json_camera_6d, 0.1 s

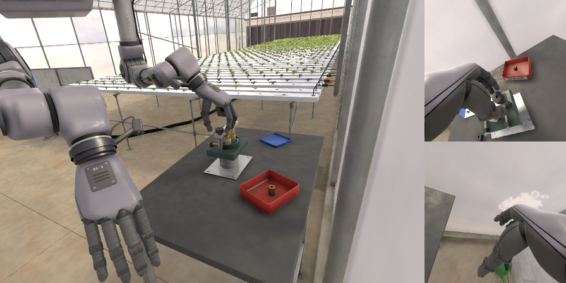R -124 154 364, 8 91 41, 56 30 -77, 96, tips 15 -12 123, 26 105 124, 5 106 125, -16 106 122, -40 102 103. L 21 -43 697, 9 91 41, -95 -5 32, 39, tips 16 -18 125, 23 -72 125, 5 -72 125, -11 -40 66, -27 -38 59. Camera 412, -8 -91 -41
{"right": {"position": [-0.124, 0.154, 0.364], "rotation": [0.826, -0.293, 0.482, 0.557, 0.299, -0.775], "gripper": 0.096, "thumb": [0.015, -0.012, 0.123], "index": [0.026, 0.105, 0.124], "middle": [0.005, 0.106, 0.125], "ring": [-0.016, 0.106, 0.122], "little": [-0.040, 0.102, 0.103]}, "left": {"position": [0.021, -0.043, 0.697], "rotation": [-0.313, 0.411, -0.856, -0.946, -0.053, 0.320], "gripper": 0.039, "thumb": [0.016, -0.018, 0.125], "index": [0.023, -0.072, 0.125], "middle": [0.005, -0.072, 0.125], "ring": [-0.011, -0.040, 0.066], "little": [-0.027, -0.038, 0.059]}}

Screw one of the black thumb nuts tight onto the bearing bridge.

{"right": {"position": [-0.124, 0.154, 0.364], "rotation": [0.826, -0.293, 0.482, 0.557, 0.299, -0.775], "gripper": 0.096, "thumb": [0.015, -0.012, 0.123], "index": [0.026, 0.105, 0.124], "middle": [0.005, 0.106, 0.125], "ring": [-0.016, 0.106, 0.122], "little": [-0.040, 0.102, 0.103]}, "left": {"position": [0.021, -0.043, 0.697], "rotation": [-0.313, 0.412, -0.856, -0.946, -0.054, 0.320], "gripper": 0.036, "thumb": [0.015, -0.022, 0.124], "index": [0.023, -0.072, 0.125], "middle": [0.005, -0.072, 0.125], "ring": [-0.012, -0.040, 0.065], "little": [-0.027, -0.038, 0.058]}}
